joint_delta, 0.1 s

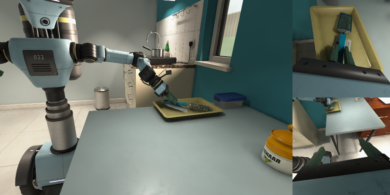R joints 53 27 -27 114 -87 85 -26, 412 -40 229, 4 85 -53, 99 2 10, 110. L joints 116 106 -126 110 -149 74 86, 319 693 49, 27 69 -67, 93 -37 0, 18. Torso joints 129. Camera 1000 380 328, -92 21 -34, 21 98 2

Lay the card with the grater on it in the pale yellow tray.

L497498492502484500515483
